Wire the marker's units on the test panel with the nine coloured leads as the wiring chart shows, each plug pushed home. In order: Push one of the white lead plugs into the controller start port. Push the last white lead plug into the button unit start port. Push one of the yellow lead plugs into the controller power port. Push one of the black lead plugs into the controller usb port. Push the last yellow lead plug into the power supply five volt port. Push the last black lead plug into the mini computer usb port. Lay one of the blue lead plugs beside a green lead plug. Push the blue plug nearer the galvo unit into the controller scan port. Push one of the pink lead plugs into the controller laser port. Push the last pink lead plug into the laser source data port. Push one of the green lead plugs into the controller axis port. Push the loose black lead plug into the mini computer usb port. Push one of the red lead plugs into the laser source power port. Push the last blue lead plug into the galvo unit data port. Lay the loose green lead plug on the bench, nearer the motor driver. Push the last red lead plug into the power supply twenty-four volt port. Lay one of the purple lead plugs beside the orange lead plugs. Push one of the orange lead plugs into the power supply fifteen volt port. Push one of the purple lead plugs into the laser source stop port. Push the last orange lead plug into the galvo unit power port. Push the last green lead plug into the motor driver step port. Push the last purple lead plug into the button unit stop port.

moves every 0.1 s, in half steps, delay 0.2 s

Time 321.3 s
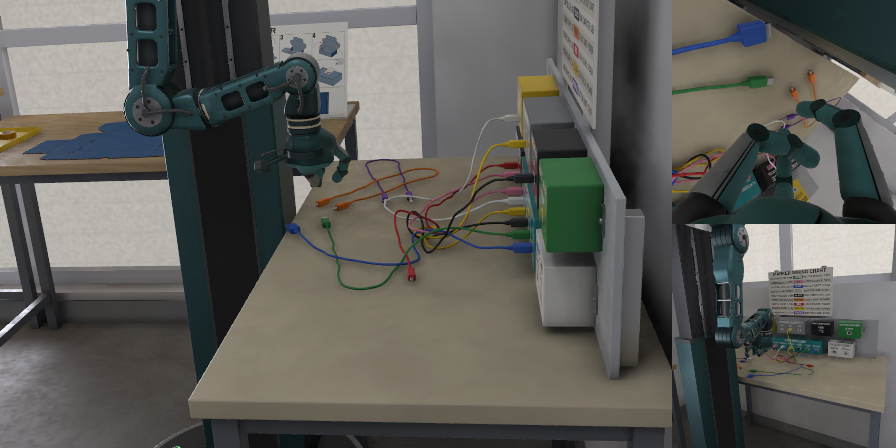C519 R485619642515577562519436574037t500529607i522513653m478513652e414574624

B510500492
B511500492
B511500492
B511500492
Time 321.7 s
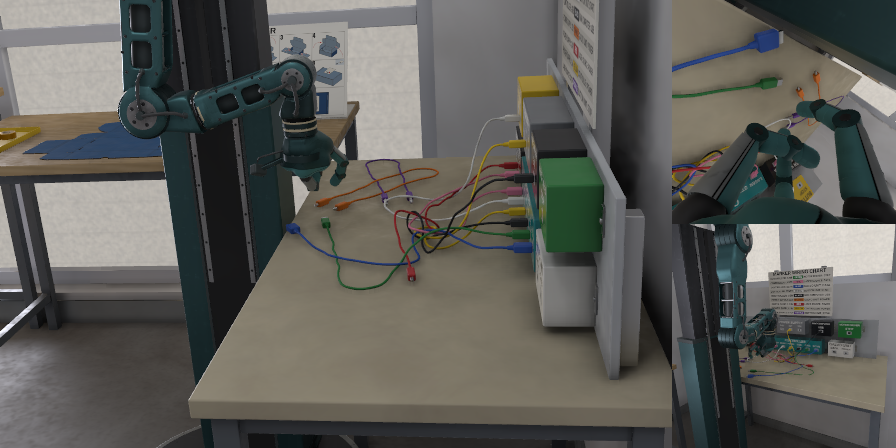C519 R484618637516576562520436574037t500529607i522513653m478513652e413574621

B511500492
B511500492
B511500492
B510500492
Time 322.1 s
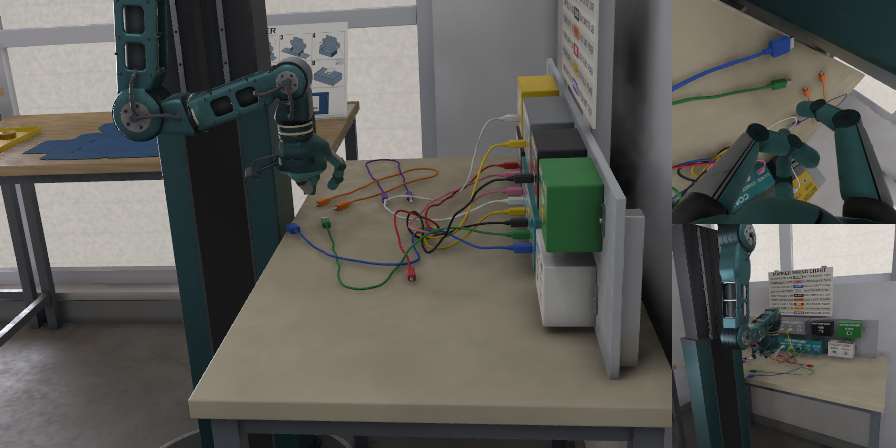C519 R483618631518576562522436573037t500529607i522513653m478513652e412574616

B510500492
B509500493
B509500494
B508500494
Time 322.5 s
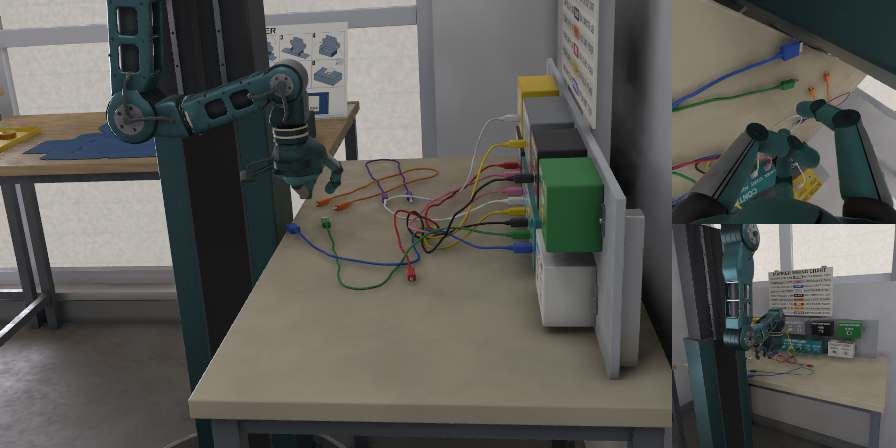C519 R482618625520577561524436573037t500529607i522513653m478513652e410574613

B508500494
B506500495
B505500496
B504500497
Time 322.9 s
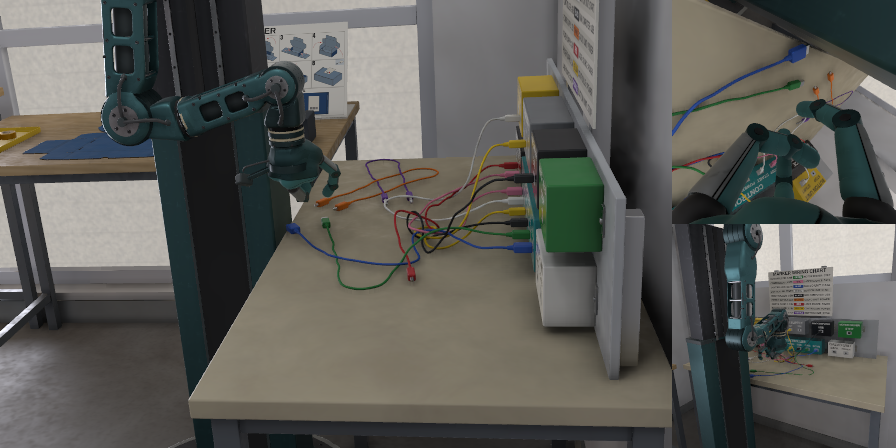C519 R481618621521576561525436572037t500529607i522513653m478513652e409574610

B504500497
hold
B502500499
hold
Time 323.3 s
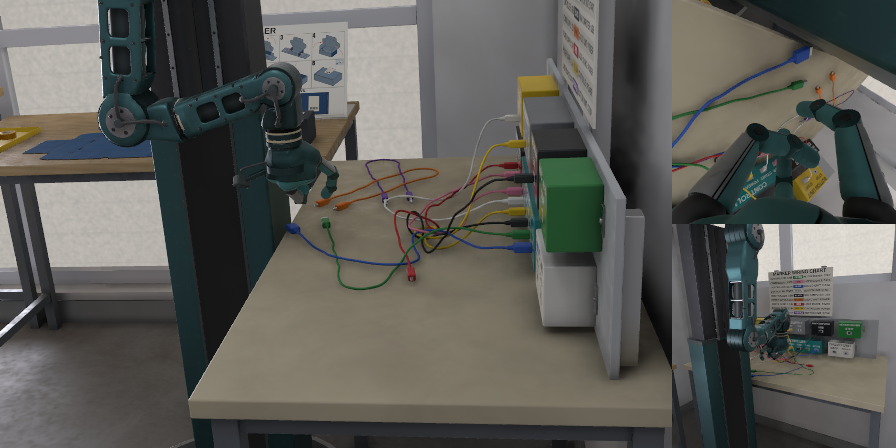C519 R480618619521577561526436572037t500529607i522513653m478513652e408574609

hold
hold
B501500499
B502500499
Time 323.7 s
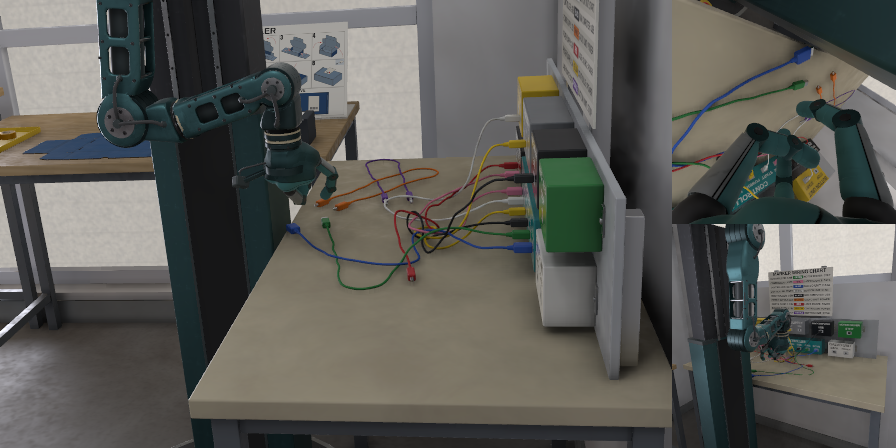C519 R480618619521576561526436572037t500529607i522513653m478513652e408574608

B502500498
B503500498
B503500497
B504500497
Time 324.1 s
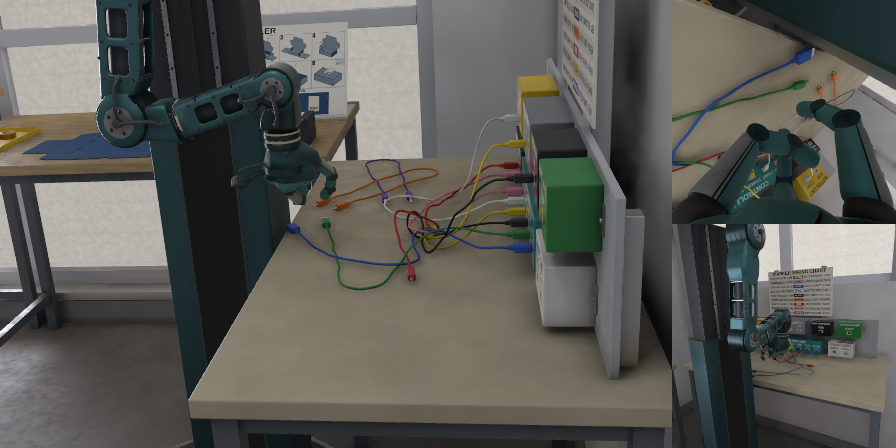C519 R480618618521576561526436572037t500529607i522513653m478513652e408574607

B504500497
B504500497
B504500497
B505500496
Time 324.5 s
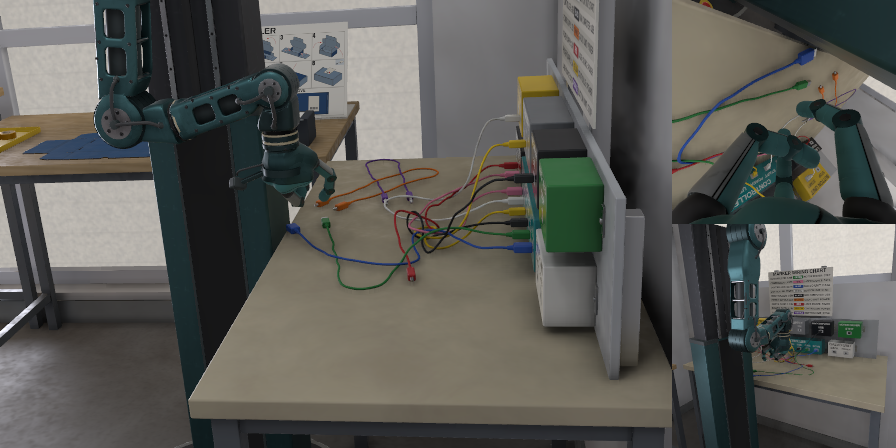C519 R479618616522576561527436572037t500529607i522513653m478513652e407574606

B505500496
B505500496
B505500496
B506500496
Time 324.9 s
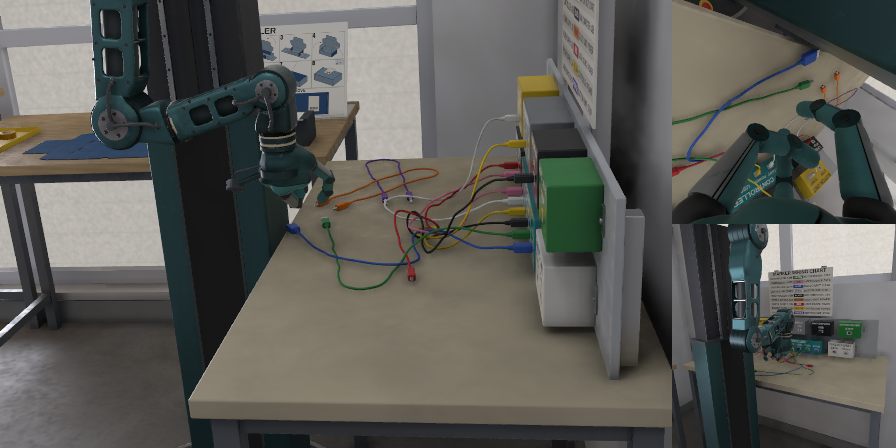C519 R478618613523576560527436571037t500529607i522513653m478513652e406574604

B506500496
B505500496
B505500496
B506500496
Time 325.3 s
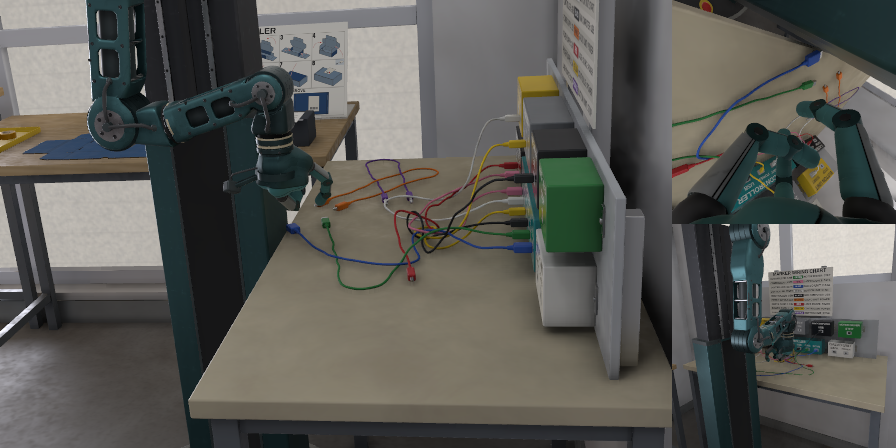C519 R478618610523576560528436571037t500529607i522513653m478513652e405574602

B506500496
B505500496
B505500496
B505500496
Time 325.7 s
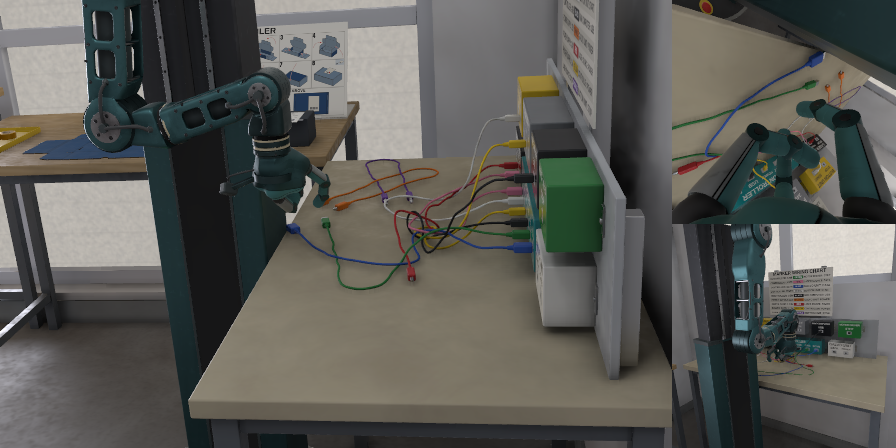C519 R477618608524576560529436571037t500529607i522513653m478513652e405574600

B505500496
B504500497
B504500497
B504500497
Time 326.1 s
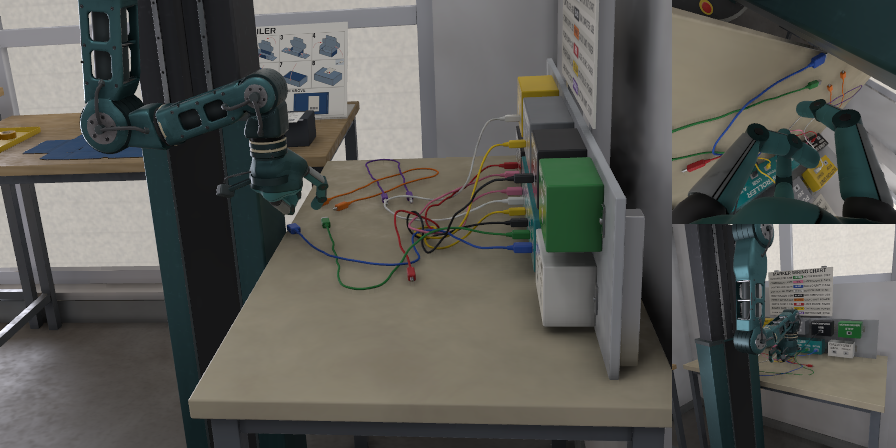C519 R476618605525576559530436570037t500529607i522513653m478513652e404574599

B504500497
B503500498
B503500498
hold
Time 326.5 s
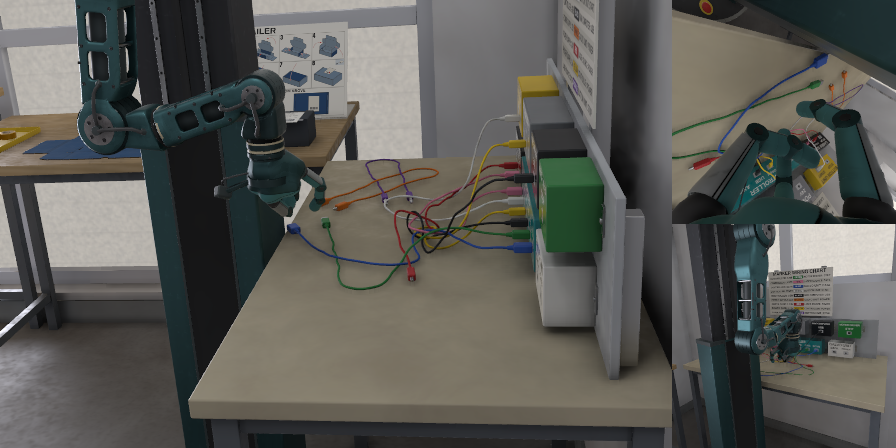C519 R475618603525576559530436570037t500529607i522513653m478513652e403574597

B502500499
hold
B501500499
hold
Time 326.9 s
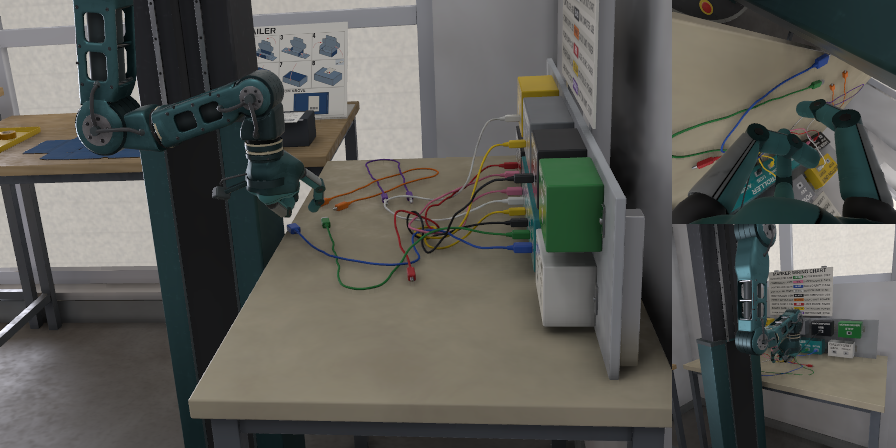C519 R475618602525577559531436570037t500529607i522513653m478513652e403574597

B500500504
B500500515
B500500530
B500500544
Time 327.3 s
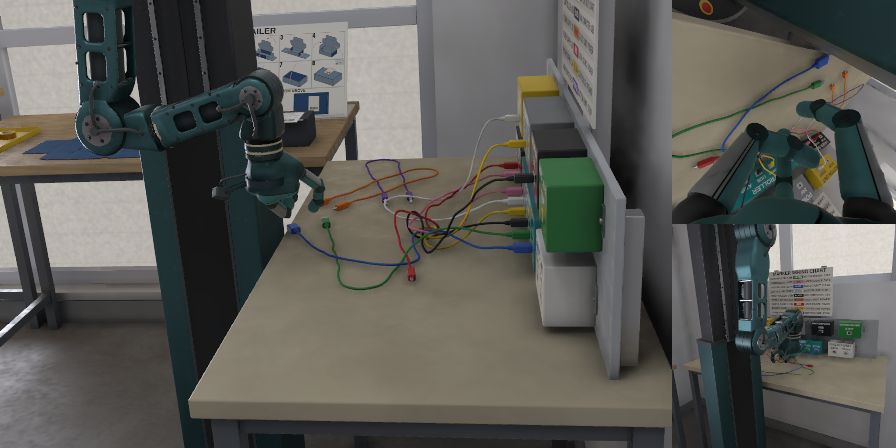C519 R475618603525576560530436571037t500529607i522513653m478513652e403574596

B500500555
B500500564
B500500571
B500500576
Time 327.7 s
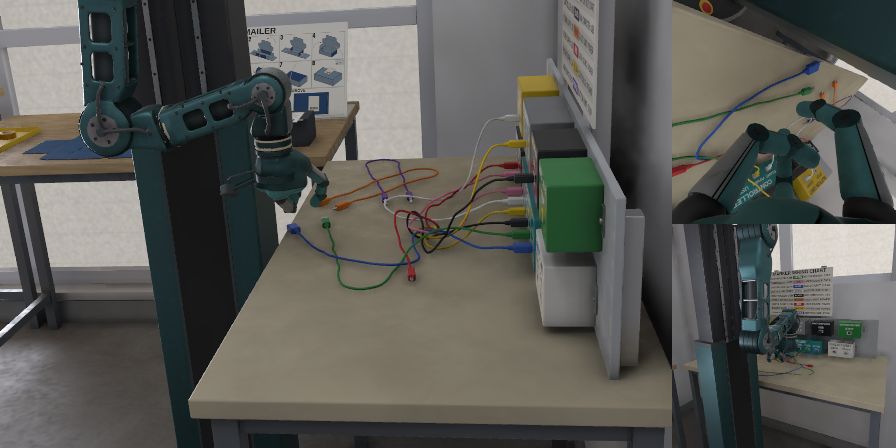C519 R476618611515576563519436574037t500529607i522513653m478513652e405574594

B500500578
B500500577
B500500573
B500500567
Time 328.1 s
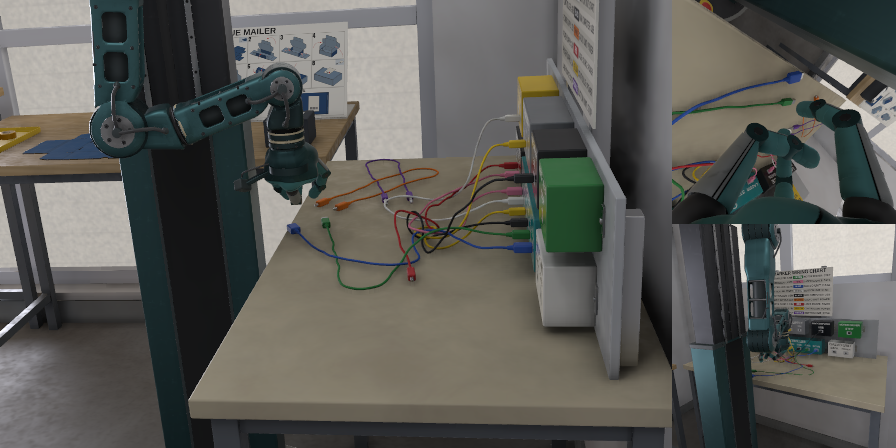C519 R475618623501577564502436577037t500529607i522513653m478513652e410574590

B500500559
B500500547
B500500534
B500500521
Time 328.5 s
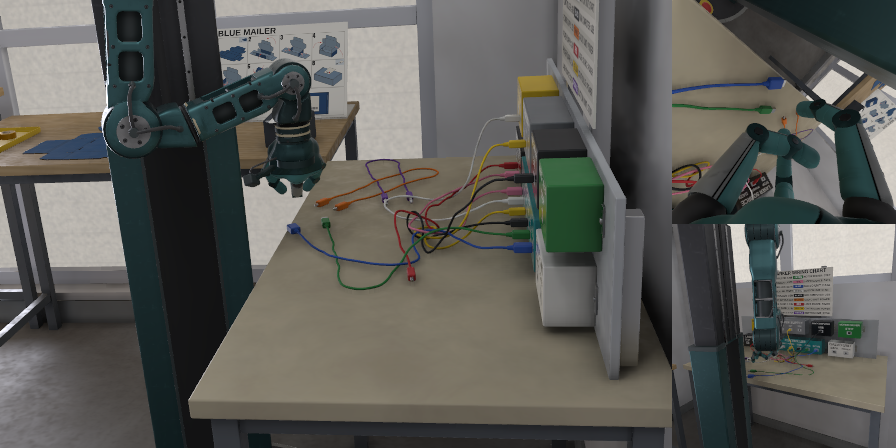C519 R472619632490577564488436576037t500529607i522513653m478513652e414574588

hold
hold
hold
R499512503500496500500 B500500500
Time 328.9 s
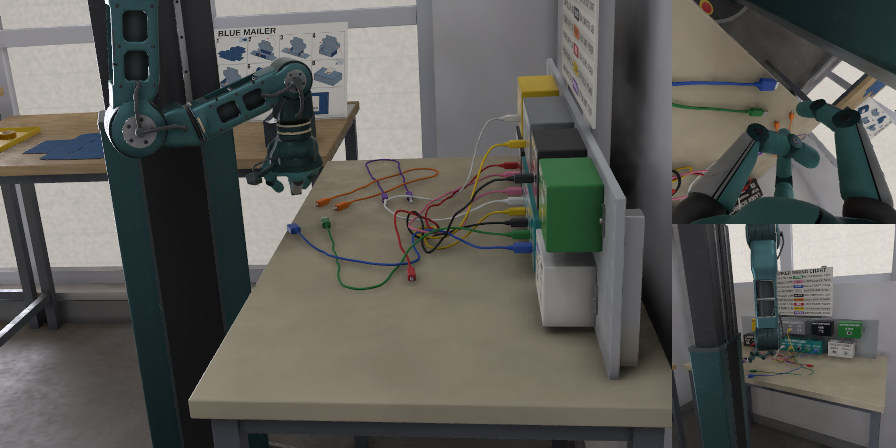C519 R471618634487577563485436575037t500529607i522513653m478513652e415574588

R501528506500490500500
R502544510500484500500
R500554511500480500500
R500560511499482498500
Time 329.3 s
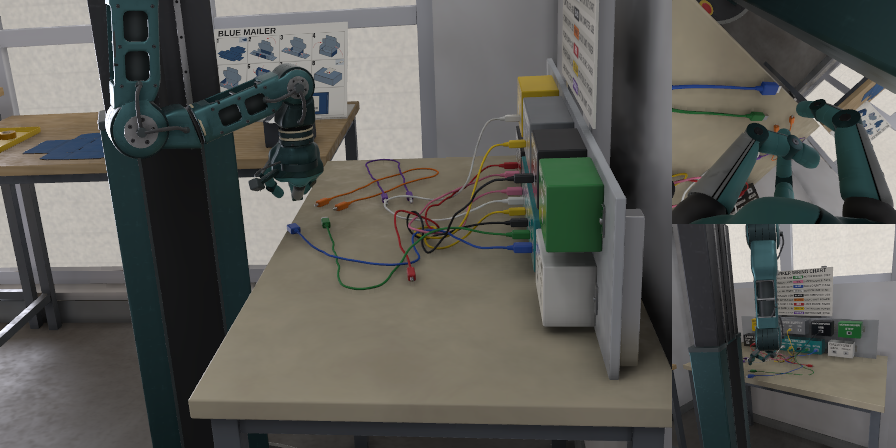C519 R471624635483576562480436574037t500529607i522513653m478513652e416574588

R501560508499486498500
R500550504499490498500
R500536500
R500520500
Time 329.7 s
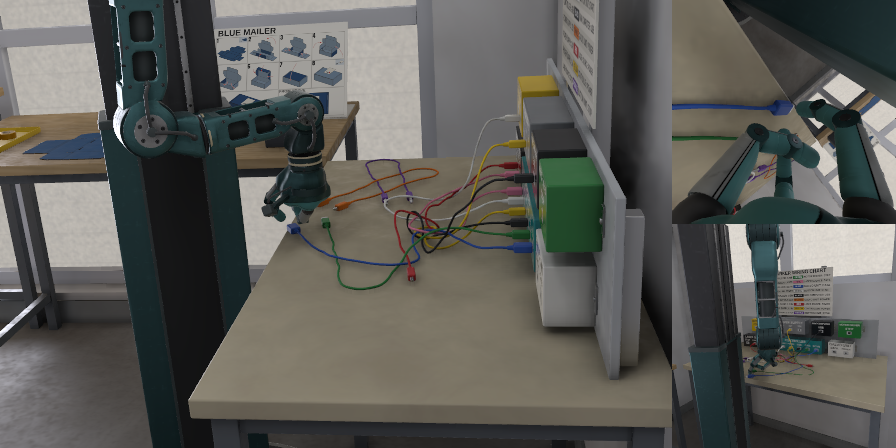C519 R471636637476577560472436571037t500529607i522513653m478513652e419574589

R500512500
hold
hold
hold
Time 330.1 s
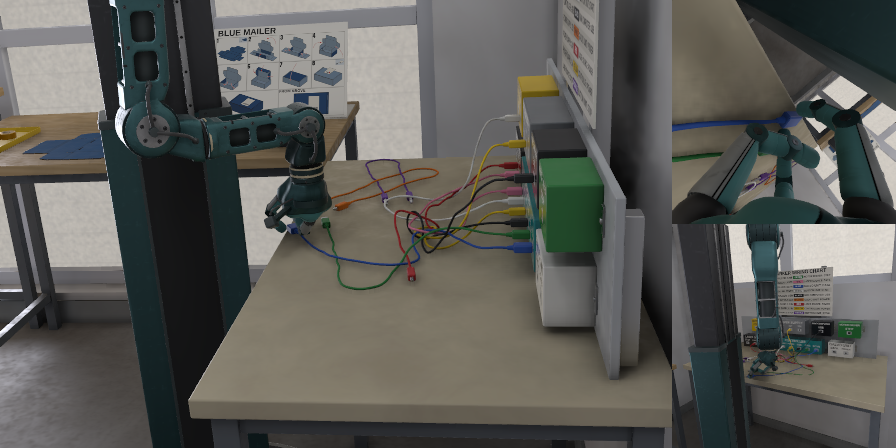C519 R471639637476577560471436571037t500529607i522513653m478513652e419574589

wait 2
Ri489494500m510494500
Ri483490493m516491494
Ri482490492m517490492
R502500499i481489489m519489489
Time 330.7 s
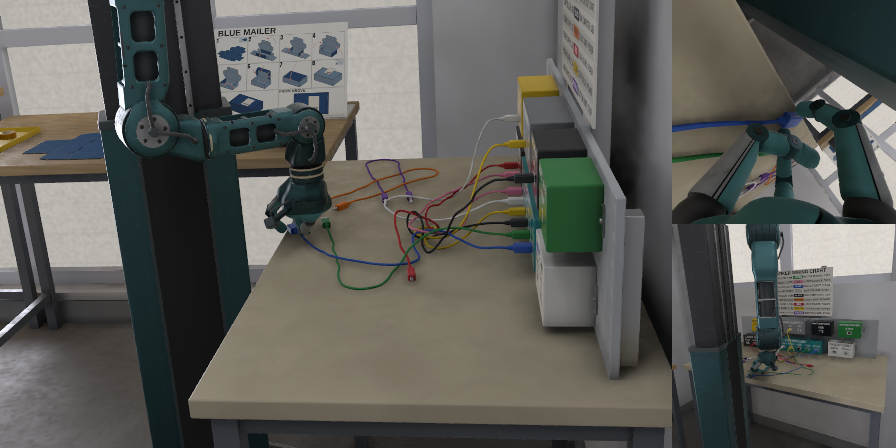C519 R471639637476577560471436571030t500529607i518510653m482510653e419574589

Ri481489489m518489488
hold
hold
hold
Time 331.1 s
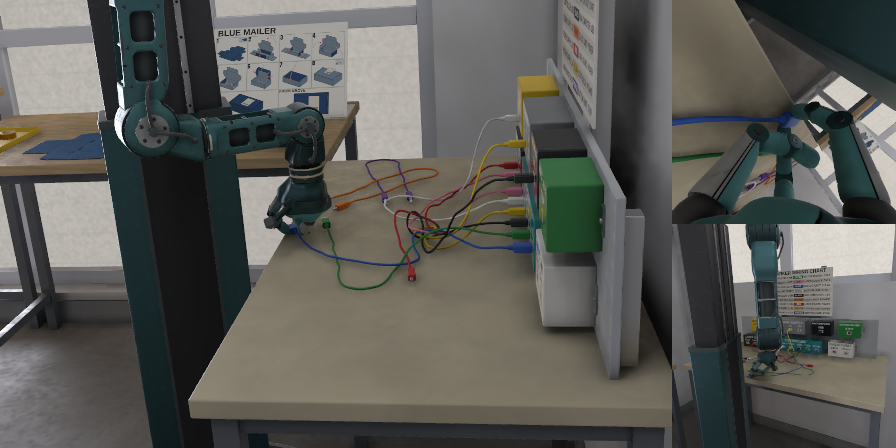C519 R471639637477577560471436571026t500529607i517510653m486508651e419574589

hold
hold
hold
R501476497500504500500
R502454490500512500500
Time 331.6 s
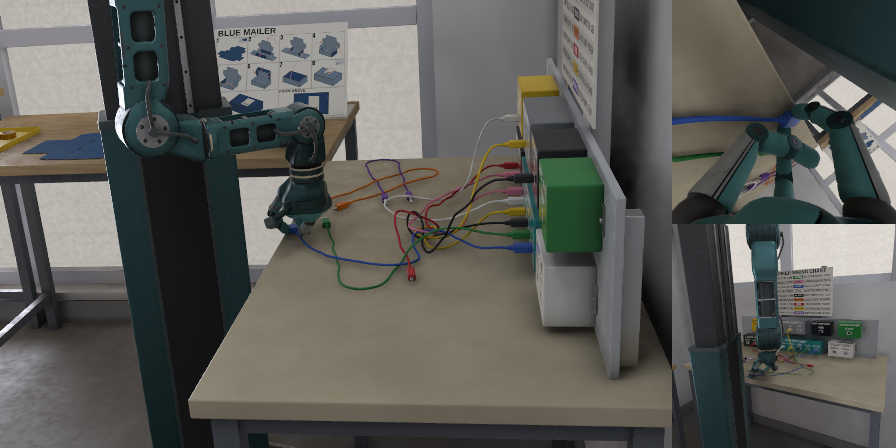C519 R471639637477577560471436571026t500529607i517510653m486508650e419574589

R508456468500532500500
R511468450501550502500
R514476440501562502500
R514478440500564500500
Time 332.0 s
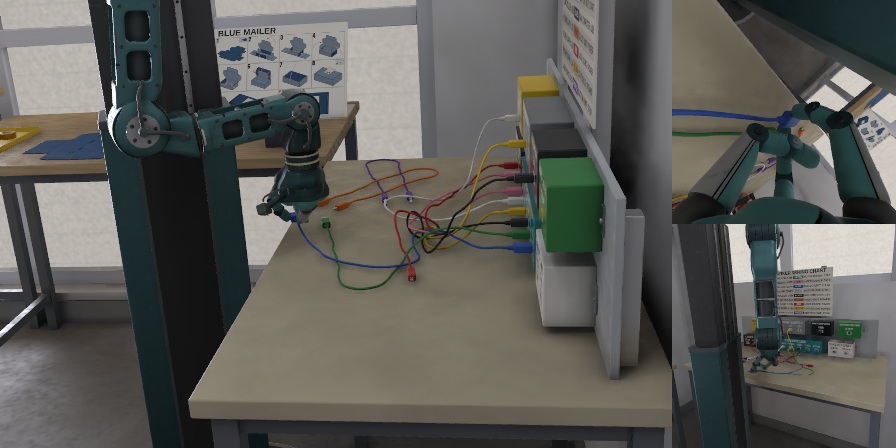C519 R473631631490577563488436576026t500529607i517510653m486508650e414573588

R514482442500564500500
R517484443500564500500
R517486443500564500500
R518488445500564500500
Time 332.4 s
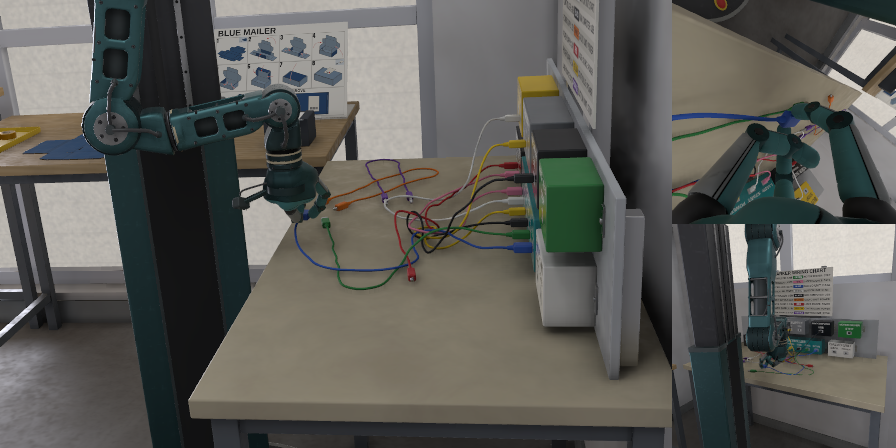C519 R477627618520576561523436573026t500529607i517510653m486508650e404571591

R516492445500564500500
R516494445498564501500
R519494446498564501500
R521494448500564500500
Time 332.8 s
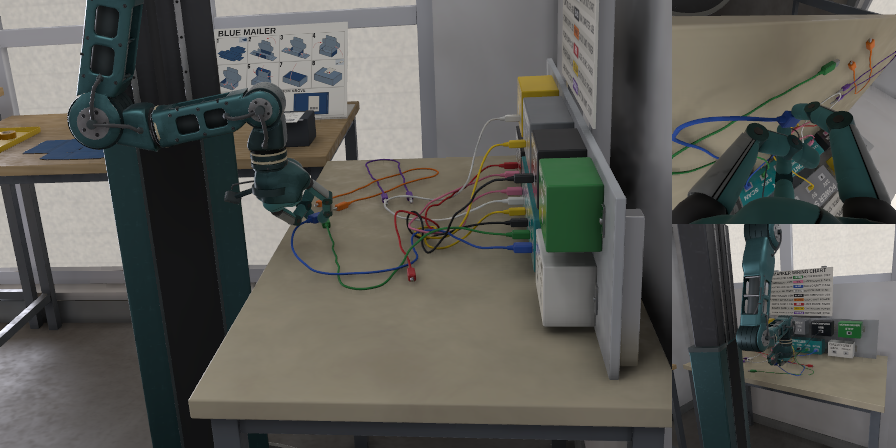C519 R482625606545577546554436554026t500529607i517510653m486508650e400570595

R521496448500564500500
R521496448500564500500
R523494447500564500500
R524494449500564500500
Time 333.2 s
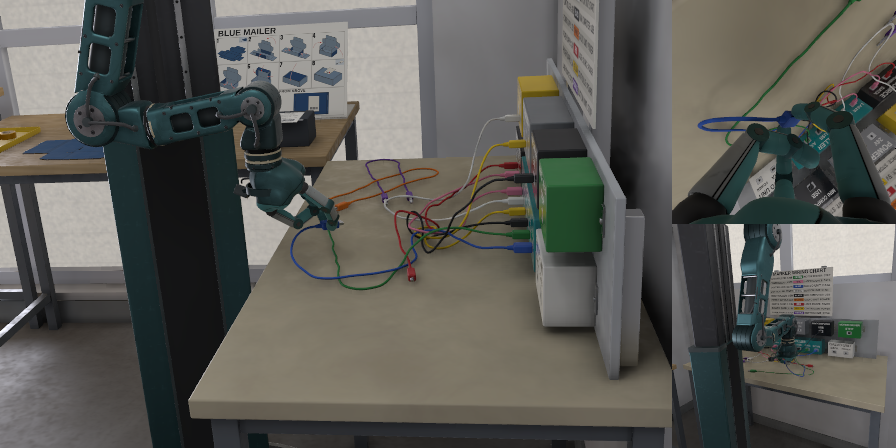C519 R487624594561577520573436524026t500529607i517510653m486508650e399570597

R526494448498564501500
R525496450498562501500
R521496458500552500500
R515498470500538500500
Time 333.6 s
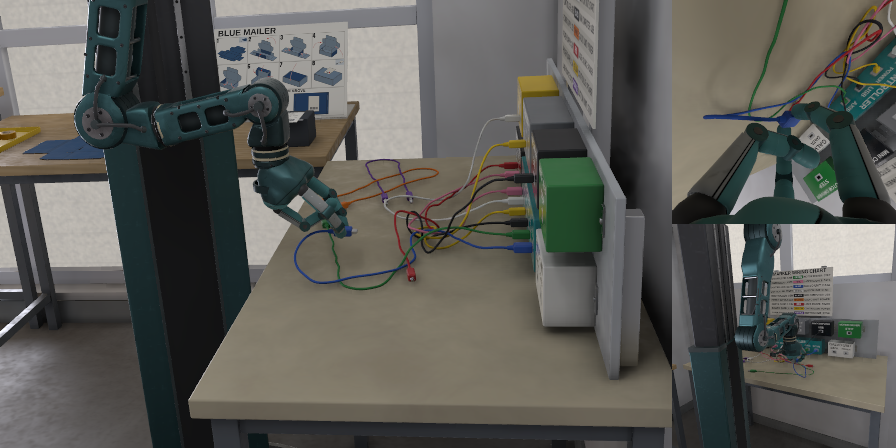C519 R492622584564577494577436493026t500529607i517510653m486508650e403571597

R511498480500524500500
R507498491500512500500
R503498497500506500500
hold
